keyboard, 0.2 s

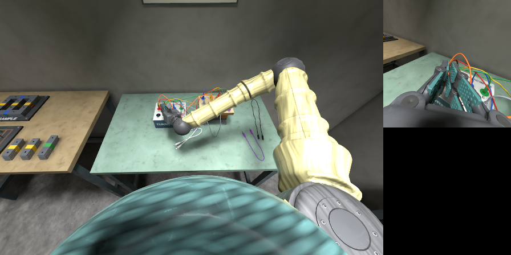R -167 603 599, -53 27 80, 85 22 48, 6. Base. Head -16 53. Camera 809, 0 80 60, 100 0 0

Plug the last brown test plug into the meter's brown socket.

> a1 f1 w7 i10 e11 l3 x6
